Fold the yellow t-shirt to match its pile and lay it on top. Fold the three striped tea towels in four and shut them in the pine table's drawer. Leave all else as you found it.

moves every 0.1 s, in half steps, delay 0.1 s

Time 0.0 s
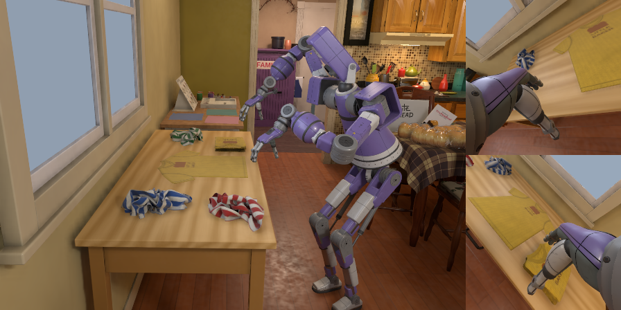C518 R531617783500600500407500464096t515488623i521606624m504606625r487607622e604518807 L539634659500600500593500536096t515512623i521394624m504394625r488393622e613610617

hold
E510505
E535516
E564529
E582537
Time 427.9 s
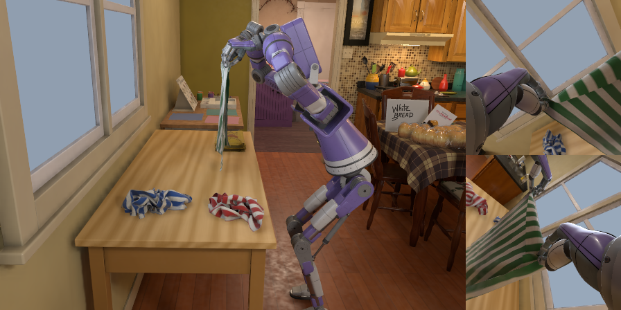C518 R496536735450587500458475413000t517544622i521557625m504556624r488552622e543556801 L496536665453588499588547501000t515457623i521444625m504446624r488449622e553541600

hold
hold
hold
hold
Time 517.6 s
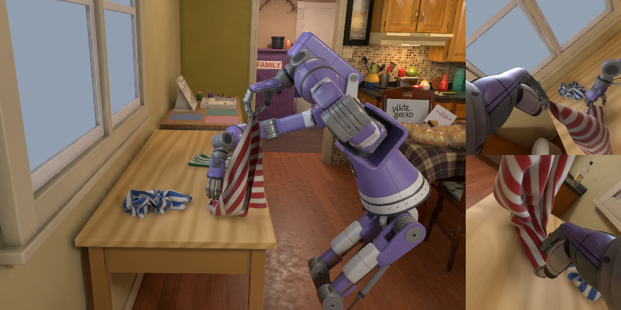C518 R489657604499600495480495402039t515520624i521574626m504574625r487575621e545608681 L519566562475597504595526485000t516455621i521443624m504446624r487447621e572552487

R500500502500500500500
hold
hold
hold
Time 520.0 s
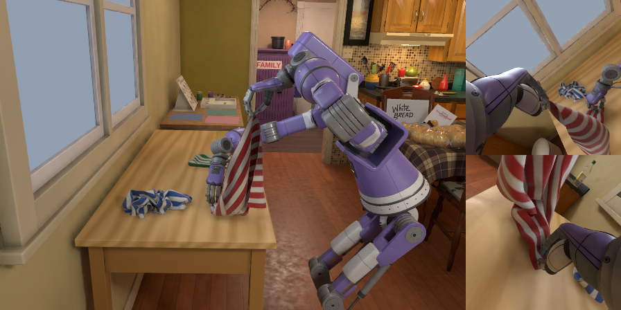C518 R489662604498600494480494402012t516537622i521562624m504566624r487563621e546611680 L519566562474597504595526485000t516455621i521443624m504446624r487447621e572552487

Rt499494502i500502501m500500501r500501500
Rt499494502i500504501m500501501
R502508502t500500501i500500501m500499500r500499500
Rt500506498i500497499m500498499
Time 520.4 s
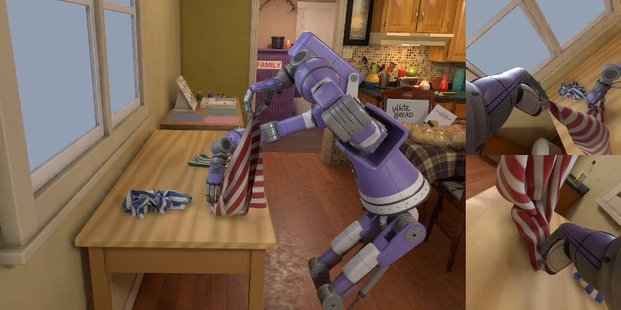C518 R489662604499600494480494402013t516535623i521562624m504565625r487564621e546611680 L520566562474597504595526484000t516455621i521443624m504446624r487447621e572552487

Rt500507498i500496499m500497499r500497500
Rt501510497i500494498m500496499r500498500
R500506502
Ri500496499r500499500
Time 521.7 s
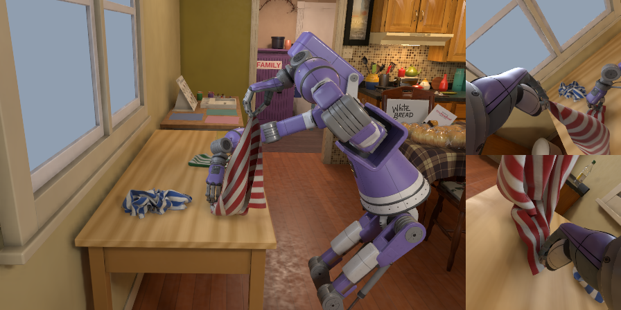C518 R489662604499600494480494402000t516547621i521557623m504558624r487558622e546611680 L519566562474597504595526485000t516455621i521443624m504446624r487447621e572552487

Rt499487504i500502502m499501502r500502500
hold
Ri500503502m499502502
Rt500492502i500504502m500502502
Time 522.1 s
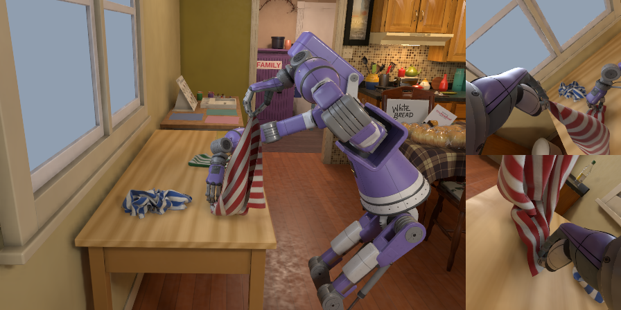C518 R489662604498600494480494402003t515540623i521557625m504558625r487559622e546611680 L519566562474597504595526484000t516455621i521443624m504446624r487447621e572552487

Rt500490502i500506502m500504502r500503500
R500500502t500489501i501507501m500505501
R500494500498498500500t500490501r500502500
R502486500498496500500t500488501i501510501m500508501r500504500
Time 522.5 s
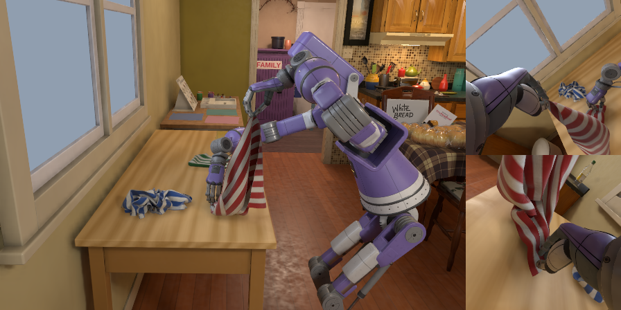C518 R489662604499600494481494402013t515532624i521561626m504561626r487562622e546611680 L519566562474597504595526484000t516455621i521443624m504446624r487447621e572552487

R502482502496494500500t500494500i500505500m500503500r500502500
R502484502i500504499m500505499r500506500
R504490502496496500500t500502500i499499499m500500499r500503500
R504496502496494500500t500497500i500504500m500505500r500507500
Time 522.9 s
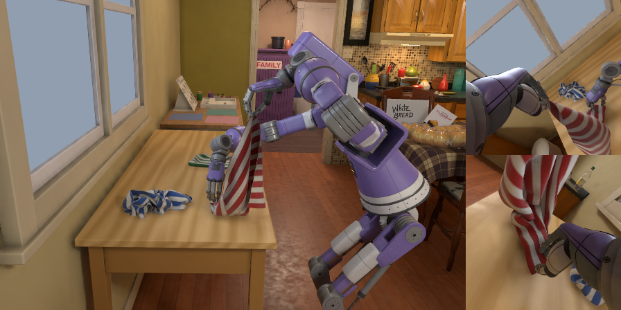C518 R490659604499600492484492402028t515525624i521568626m504567626r487566622e546610681 L519566562474597504595526484000t516455621i521443624m504446624r487447621e572552487

R506500504494494500500t500499500i500502500m500503500r500504500
R506504504496496500500t500495500i500505500m500506500r500506500
R504502504496498500500
R502502502498498500500
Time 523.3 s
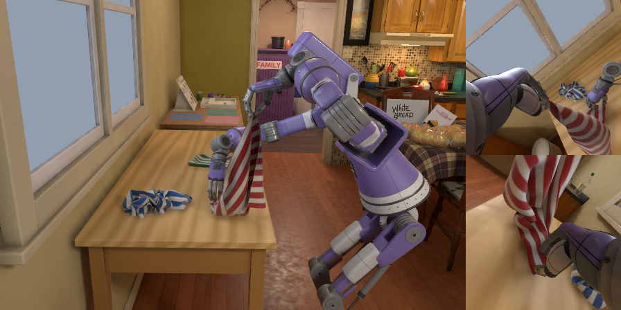C518 R491659605499599488487488401036t515522625i521572625m504572626r487573622e547611682 L519566562474597504595526484000t516455621i521443624m504446624r487447621e572552487

hold
hold
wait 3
R500506498
R500514498
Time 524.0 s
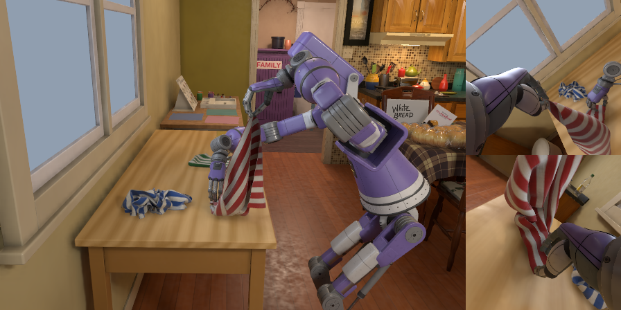C518 R491659605499599488488488401038t515521625i521573626m504573626r487574622e547611682 L519566562474597504595526484000t516455621i521443624m504446624r487447621e572552487

R500522498
R500524500
R500520500
hold
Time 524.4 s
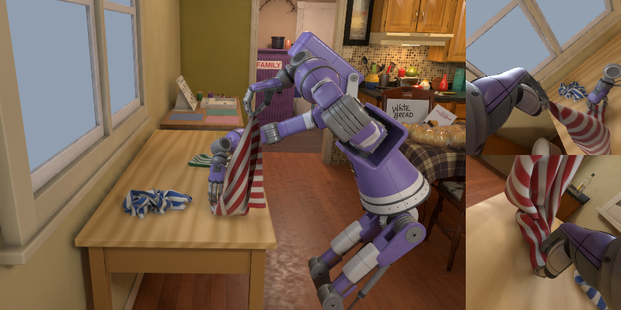C518 R491662605499599488488488401038t515520625i521573626m504573626r487574622e548613681 L519566562474597504595526484000t516455621i521443624m504446624r487447621e572552487

R502514500
R502512500
R502510500
R502508500
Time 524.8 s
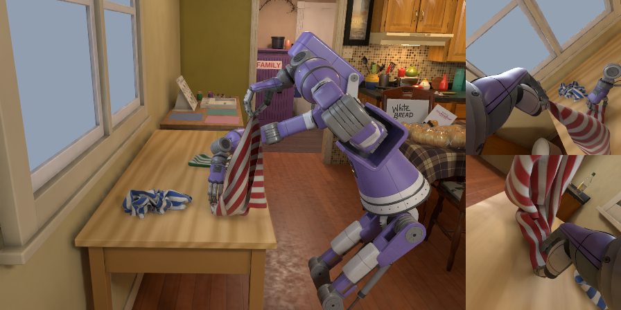C518 R491662605499599489488489401037t515521624i521573626m504573626r487574622e547613681 L519566562474597504595526484000t516455621i521443624m504446624r487447621e572552487

hold
Rt500502500i500499500m500498500r500498500
Rt500505499i500497499r500494500
Rt501512498i500494499m500496499r500494500
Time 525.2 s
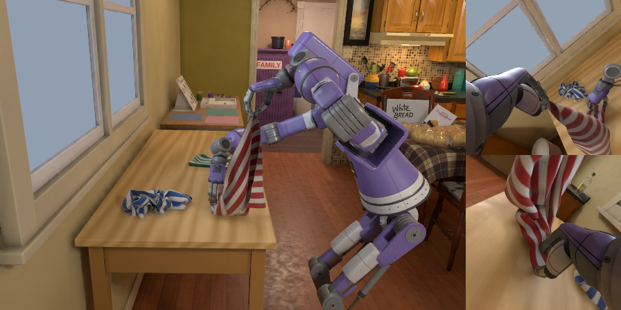C518 R491662605499599489488488401037t515521624i521573625m504573626r487573622e548613681 L519566562474597504595526485000t516455621i521443624m504446624r487447621e572552487

R500506500t501517496i500491498m500495498
R500506500t501515497i500492499r500497499
Rt501510498i500493499m501496499r500497500
R500504500m500497500r500496500
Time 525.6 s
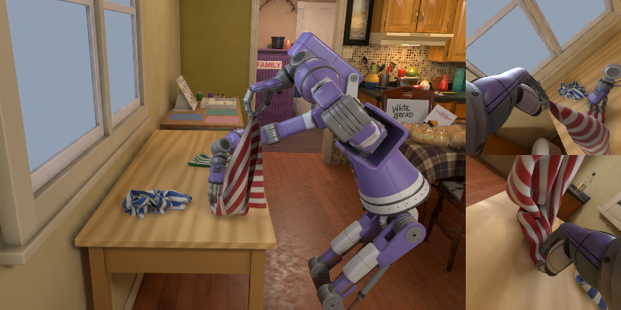C518 R491663605499599488488488401013t516537621i521564624m504568624r487567622e548613681 L519566562475597504595526485000t516455621i521443624m504446624r487447621e572552487

R500504500t500501501r500496500
R500506500t499497502i500500501
Rt499495502i500501501m500499501r500497500
R500508500t499494502r500497500
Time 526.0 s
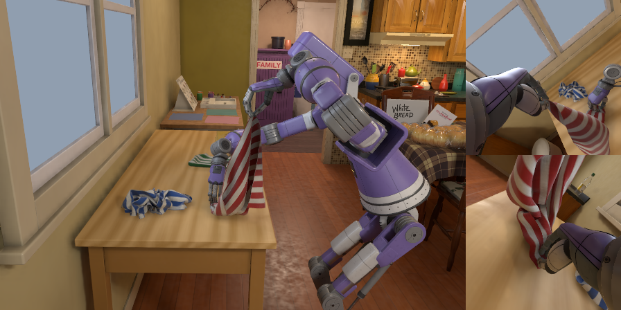C518 R491663605499599488488488402009t516539622i521561624m504565625r487561622e548613681 L520566562474597504595526484000t516455621i521443624m504446624r487447621e572552487

Rt499494502m500499501r500497500
Rt499494502
Rt499493502i500502501r501500500
Rt499491502i500503501r500504500
Rt499490502
Rt499491503i500502501r500501500
Rt499495502r500497500
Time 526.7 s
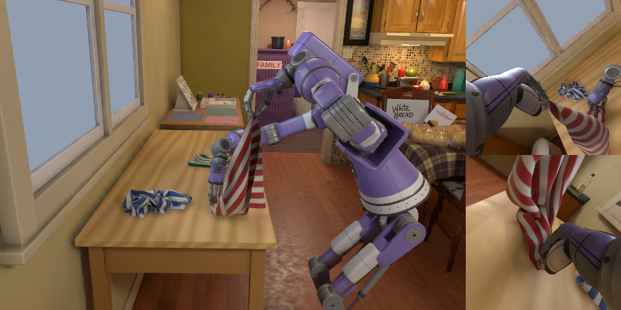C518 R491662604499599488488488402012t516536622i521562625m504564625r487563622e548613681 L520566562474597504595526484000t516455621i521443624m504446624r487447621e572552487

R502508502t500502500i500497499m500498499r500496500
Rt500508498i500493498m500496499
R500508502t501510497i500492498m500495499r500498500
Rt501509497i500494498
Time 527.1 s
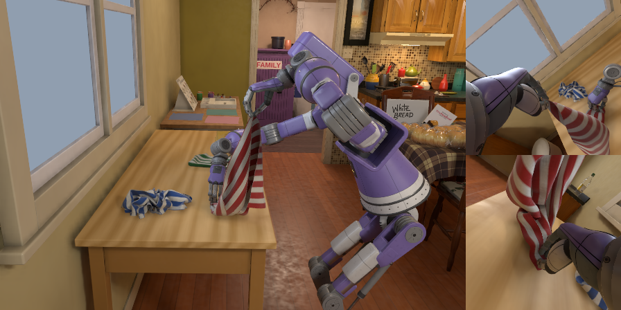C518 R491662605499599488488488401008t516539622i521560624m504563624r488560622e548613681 L519566562474597504595526484000t516455621i521443624m504446624r487447621e572552487

Ri500495499m500496499r500498500
R500508502t500504499r500498500
hold
Rt500504499i499496499m501498500r500498500
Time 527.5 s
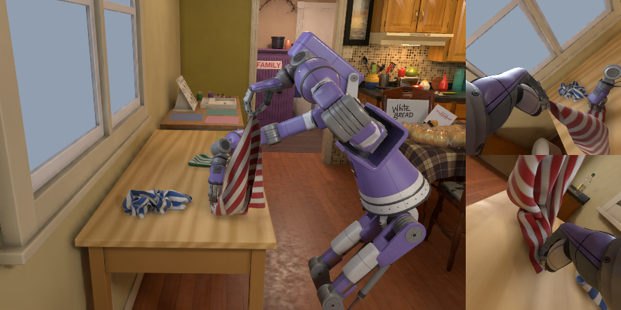C518 R491663604499599488488487402000t516545620i521556624m504559623r488557622e548613681 L519566562474597504595526485000t516455621i521443624m504446624r487447621e572552487

R502508502t500505499i499495499m501498500
Rm500497500
Rt501505498i500495498r500498500
R500510502t501506498i500494498m500497500
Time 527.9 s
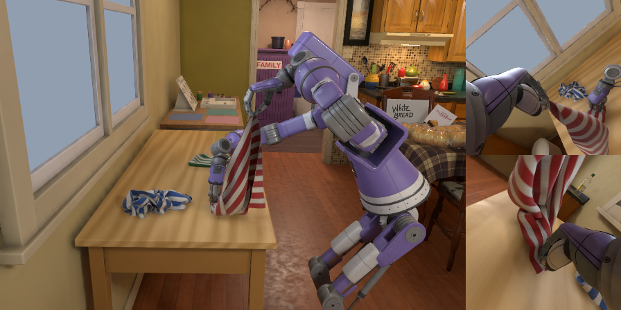C518 R491663604499599487488487402000t515546621i521555624m504557624r488555622e548613681 L520566562474597504595526484000t516455621i521443624m504446624r487447621e572552487

Rr500498500
R500508502502500500500
Ri500494498r500499500
Rt501507497m500498499
Rr500499500
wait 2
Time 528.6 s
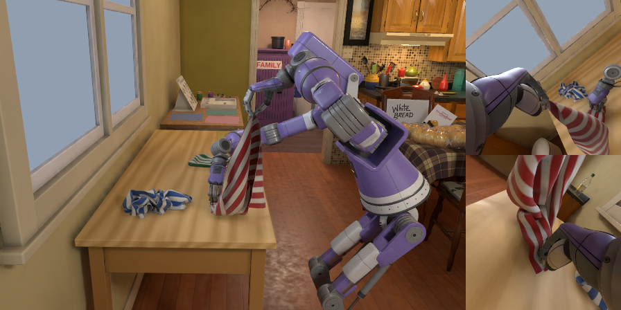C518 R491663604498599488488487402000t515546621i521555624m504555623r488553622e548613681 L519566562474597504595526484000t516455621i521443624m504446624r487447621e572552487

R502494504
R504484508502502500500
R506466512502504500500i499493498
R508452514500506500500m500499500
R508452512500506500500t500495504i500498501m500499502r500494500
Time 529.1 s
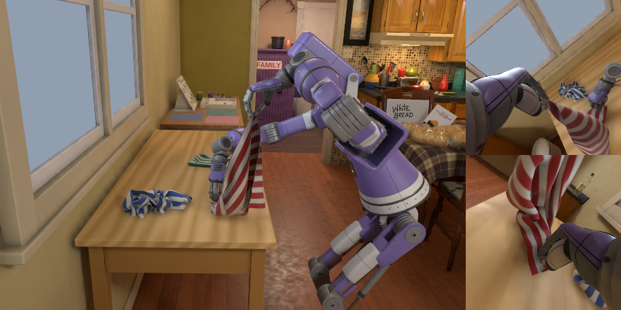C518 R491658606498599489486489402000t515547621i521555625m504555623r488553622e548611684 L519566562475597504595526484000t516455621i521443624m504446624r487447621e572552487

R504474508i500497501
Rt500497503i500496501m500498502
Rt500502501r500502499
Rt501508498i499494498m500498499
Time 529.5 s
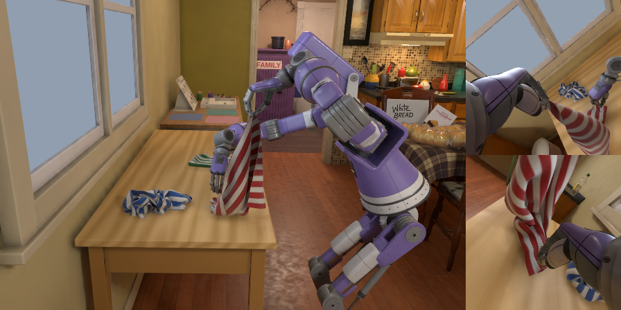C518 R492653608498599489484488402000t515542625i521553626m504553626r487547622e549610686 L519566562474597504595526485000t516455621i521443624m504446624r487447621e572552487

Rt501512496i499492497m500496498
Rt501509496
Rt501505498i500495498m500498499
Rt501503499m500499500
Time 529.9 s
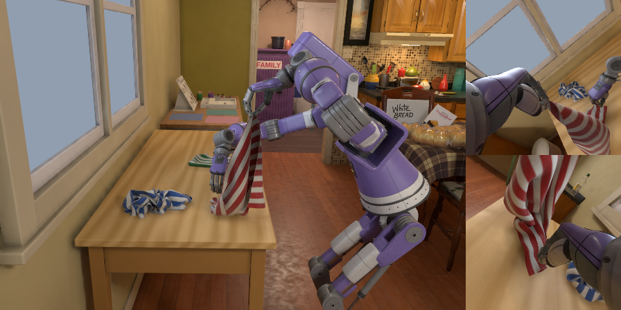C518 R492653608498599489484488402000t514544624i521552626m504551625r487551621e549610686 L519566562474597504595526485000t516455621i521443624m504446624r487447621e572552487

Rt501504499
hold
Ri500496499
Rt501504498i500497499
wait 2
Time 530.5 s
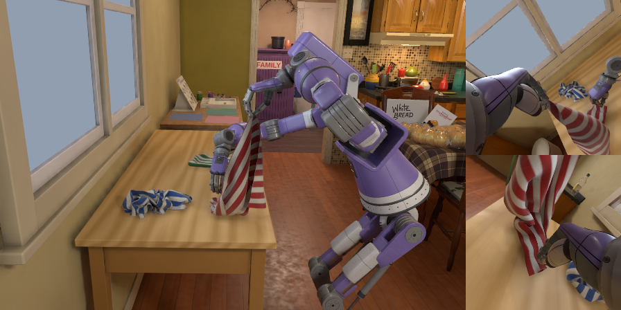C518 R492653607498599489484488402000t514543624i522552626m504552625r487551621e549610686 L519566562474597504595526484000t516455621i521443624m504446624r487447621e572552487

hold
hold
hold
hold
R500500500500506500500r500501500
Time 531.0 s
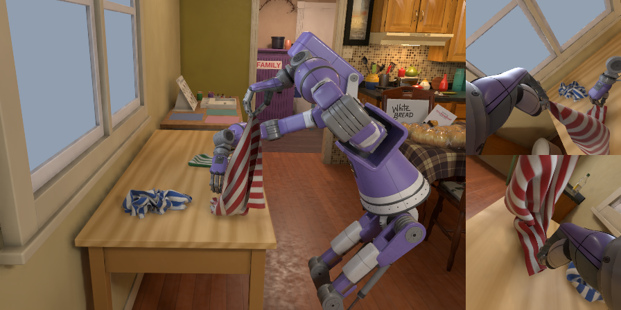C518 R492653607498599489484488402000t514543624i522552626m504551625r487551621e549610686 L519566562474597504595526484000t516455621i521443624m504446624r487447621e572552487

R500498498500512500500t501501500i499499500m500501500r500502500
R500498496502518500500t500493500i500507500m500507500r500508501
R500498494502522500500t500496500i500503499m500503500r500504500
R500500494502524500500t501492500i500507499m500507500r500508500
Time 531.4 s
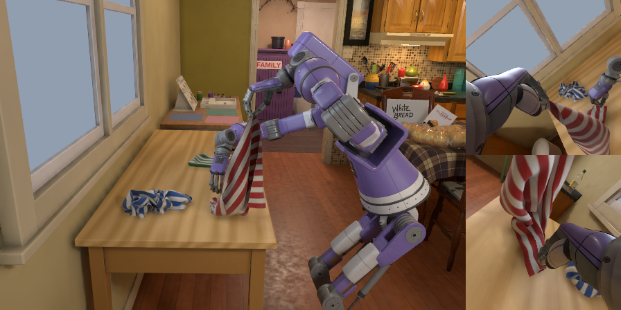C518 R492653607497599490475489404000t514540624i521554626m504555625r487555622e550609687 L519566562475597504595526484000t516455621i521443624m504446624r487447621e572552487

R500500496500526500500t501497500i499502500m500502500r500502500
R498500496500526498500t500493500i499507500m500507500r500507500
R498500496502526498500t500497500i500503500m500503500r500502500
R498500494502526500500t500492500i500508500m500508500r500507500
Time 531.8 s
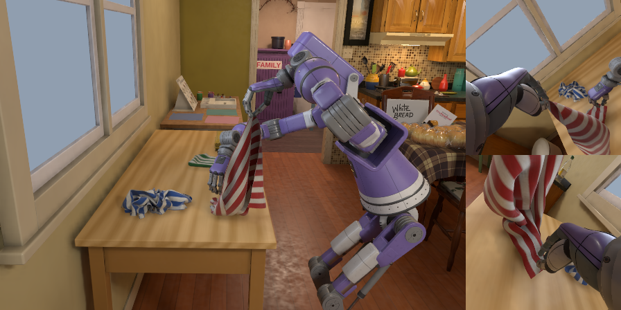C518 R492653606496600491458490410011t515534624i521560625m504560625r487561621e551609689 L519566562475597504595526484000t516455621i521443624m504446624r487447621e572552487

R498500494502526500500t500497500i500502500m500502500r500502500
R500502494502528498500t500493500i500507500m500507500r500507500
R500502494502530498500t500497500i500502500m500502500r500503500
R500504496502530498500t500492500i500507500m500507500r500508500
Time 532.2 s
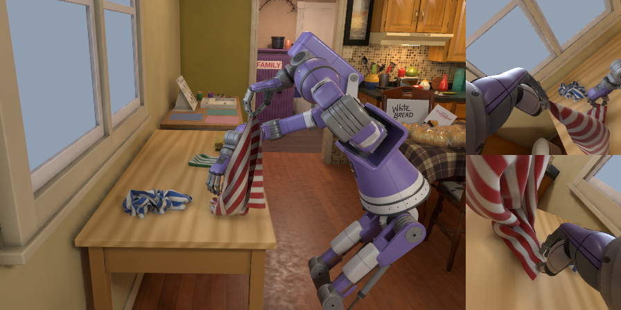C518 R492653605495600493441492420024t515528624i521566625m504566625r487566621e551610688 L519566562475597504595526485000t516455621i521443624m504446624r487447621e572552487

R498506496500530500500t500498500i500502500m500502500r500502500
R498508496502530500500t500493500i500507500m500507500r500507500
R498510494502530498500t500498500i500502500m500502500r500502500e496508488
R498512494502530498500t500493500i500507500m500507500r500507500
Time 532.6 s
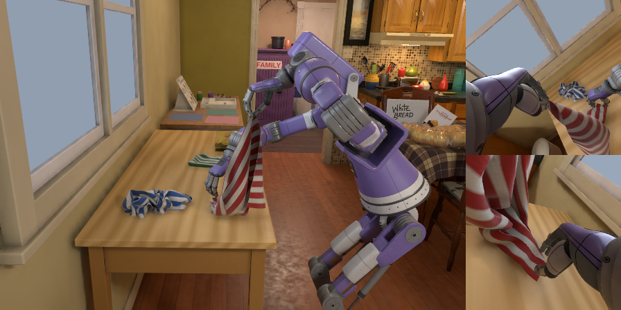C518 R491654605495600495427493432032t515523624i521570625m504571625r487571622e551613687 L519566562475597504595526484000t516455621i521443624m504446624r487447621e572552487

R498512496502530498500t500498500i500502500m500502500r500502500
R500510498502524498500t500493500i500507500m500507500r500507500
R500506498500516500500t500489500i500510500m500510500r500510500
R500504498500510500500t500484500i500515500m500515500r500515500
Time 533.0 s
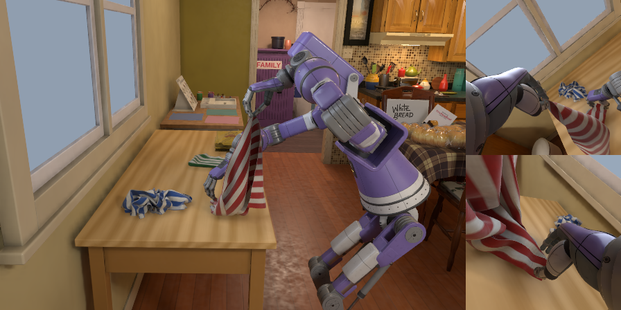C518 R491656604496600497415495448043t515518624i521576625m504576625r487577622e550615684 L519566562475597504595526485000t516455621i521443624m504446624r487447621e572552487

R500502500t500485500i500514500m500514500r500514500
hold
hold
R500502500
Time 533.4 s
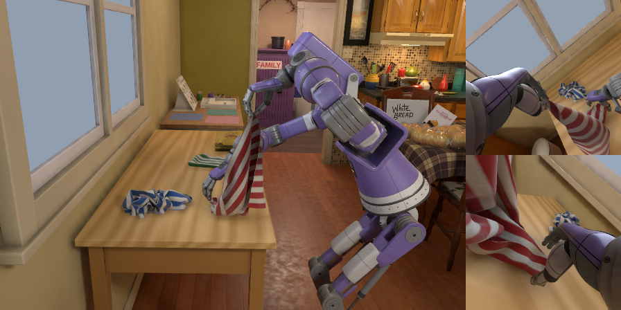C518 R491657604496600497412495452077t515501624i521593626m504593625r487593622e550616683 L519566562474597504595526484000t516455621i521443624m504446624r487447621e572552487

R500512500
R500526498
R500532498
R500530500
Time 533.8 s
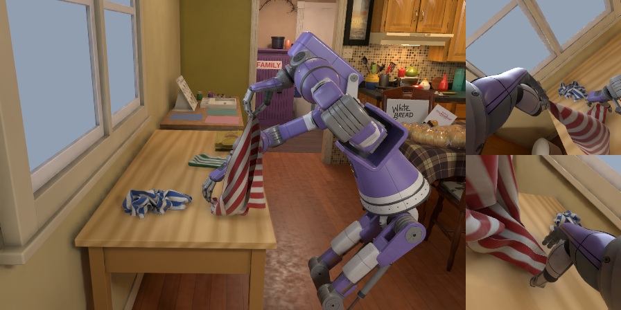C518 R491660603496600497413495452079t514499624i521593626m504594625r487594622e551618682 L519566562474597504595526484000t516455621i521443624m504446624r487447621e572552487

R500520500
R500514500
R502512502t501501501
R502508502t502502501
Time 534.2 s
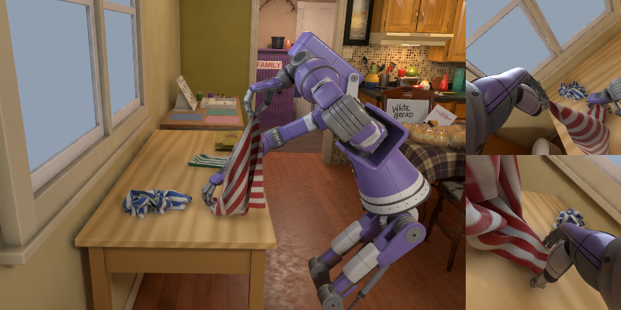C518 R491662603496600497413495452080t514498624i521594626m504594625r487594622e551618682 L520566562474597504595526485000t516455621i521443624m504446624r487447621e572552487

hold
R502506502t502504500i500498500m500497500r500497500
Rt501503500i500499500m500499500
Rt501509501i500495501m500497500
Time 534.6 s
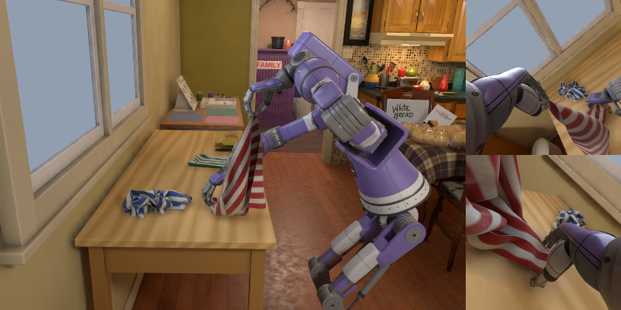C518 R491662603496600498413496452078t514500624i521593625m504592625r487593622e551618682 L519566562475597504595526484000t516455621i521443624m504446624r487447621e572552487

Rt501516501i500491501m500495500
Ri500492500r500496500
R498504500t502517501i500494500r500495500
Rt502517499i500494499m500496499r500493500
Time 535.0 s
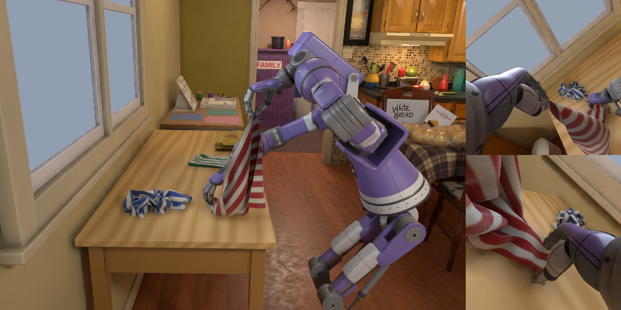C518 R491662603496600498413496452063t514508625i521584626m504587625r487589622e551618682 L520566562474597504595526484000t516455621i521443624m504446624r487447621e572552487

Rt501516498i500494499m500495499r500494500
Rt500495499i500502499m500498500r500498500
R500504502t500499500i500498500m500499501r500497500
Rt500501500i500496500m500498501r500495500
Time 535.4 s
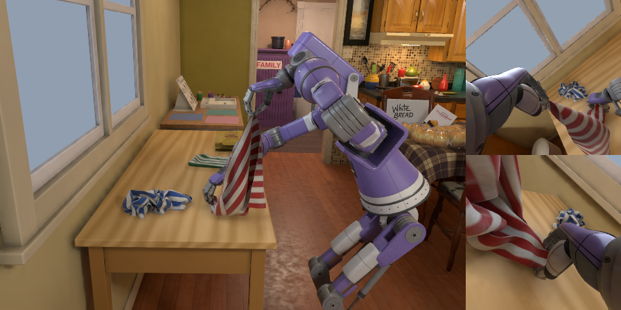C518 R491662603496600497413495452052t515516624i521581625m504584625r487584622e551618682 L519566562474597504595526485000t516455621i521443624m504446624r487447621e572552487

Rt500502500i500495500r500496500
Rt499500500i500498500
R500506500r500497500
Rt500506500i500496500m500498500r500494500
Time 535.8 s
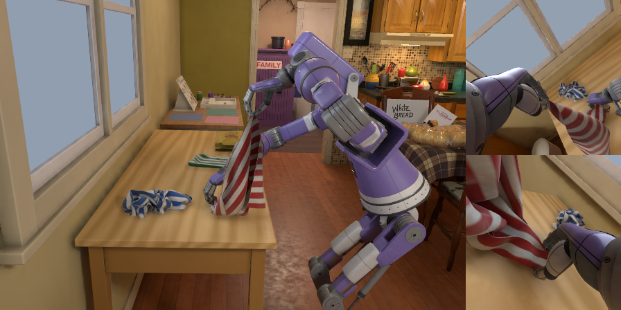C518 R491662603496600497413495452048t515516624i521577625m504582626r487579622e552618682 L519566562474597504595526484000t516455621i521443624m504446624r487447621e572552487

Rt501513498i500493499m500496499
Rt501518497i500490499m500495499
R498504502t501517497i500491499m500494499r500497500
Rt500512498i500493499m500494500r500496500
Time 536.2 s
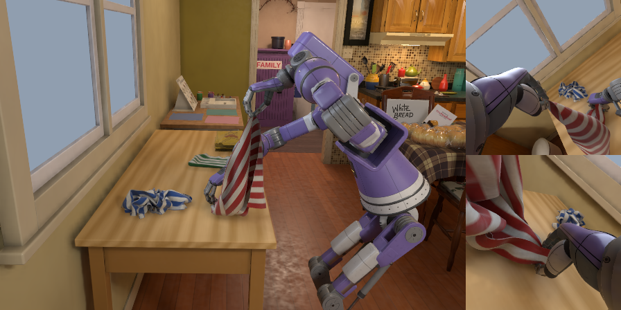C518 R491663603496600497413495452026t516531622i521567624m504577625r487574622e552618682 L519566562475597504595526484000t516455621i521443624m504446624r487447621e572552487

R500502500t500508499i500494499m500494500r500494500
Ri500495499m500495499r500494500
R500504500t500501501i500497500m500496500r500495500
Rt500498501r500496500
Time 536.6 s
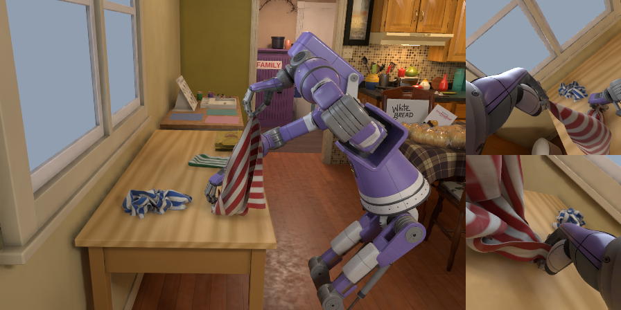C518 R491663603496600497413495452015t516537622i521563624m504570624r487567622e552619682 L519566562474597504595526484000t516455621i521443624m504446624r487447621e572552487

Rt500496502i500500501r500497500
R500506500t499495501r500497500
hold
Rt499495501r500498500
Rt499494502i500501500r500501500
Rm500498501r500502500
Rm500496501
hold
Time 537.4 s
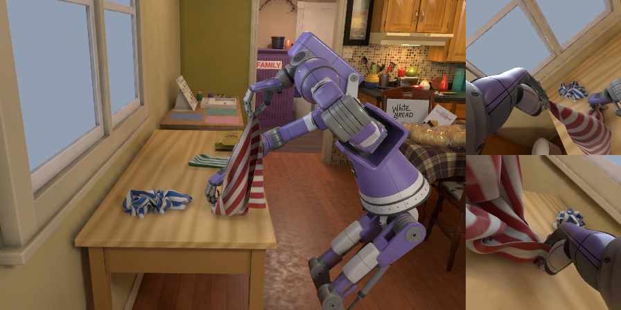C518 R491663603495600497413494452016t515535623i521564625m504568626r487565622e552619682 L519566562474597504595526485000t516455621i521443624m504446624r487447621e572552487

Rt500497501i500499500m500499499r500497500
Rt500504499i500495499m500498498
Rt501510497i500492498m500496498r500497500
Rt501511497i500492498
R500506502
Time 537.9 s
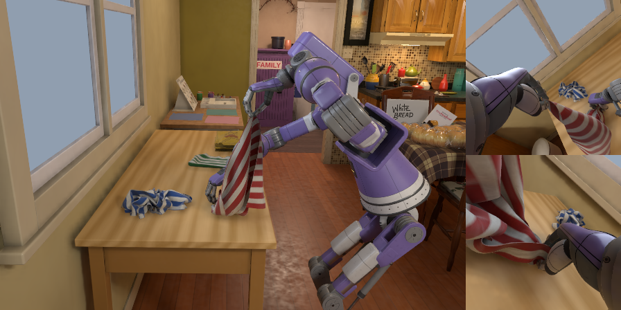C518 R491663603496600497413495452008t516539621i521559624m504565624r487561622e552619682 L520566562474597504595526484000t516455621i521443624m504446624r487447621e572552487

Rt500506498i499496499m500498500r500499500
Rt500506498i499496499m500498500r500498500
Ri499495499
R500506502m500498500r500498500
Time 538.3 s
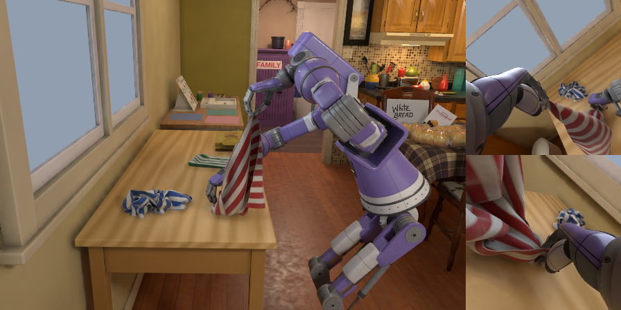C518 R491663603495600497413494452004t516542621i520558624m504563624r487560622e552619682 L519566562474597504595526485000t516455621i521443624m504446624r487447621e572552487

Rt501507498
Ri500495499m500497500
Ri500494498m500497499r500499500
Rt501508497
Rt501509497m500497499r500498500
R500506502
hold
Ri500493498
hold
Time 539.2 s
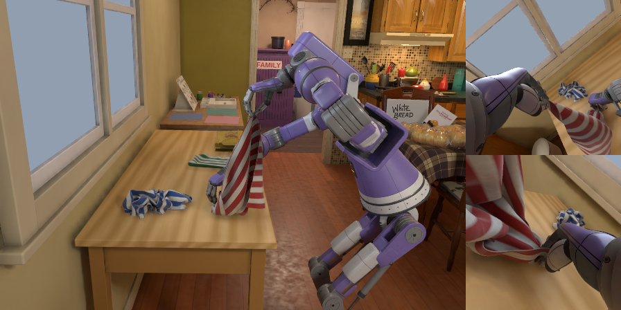C518 R491663603495600497413494452003t516542622i521558624m504562624r487557622e552619682 L519566562474597504595526484000t516455621i521443624m504446624r487447621e572552487

R500504502
R502490504
R502472510m500497499 L498500496
R504446516500500502500 L498498494
R508430522500500504500t501509497i499493498 L500498492
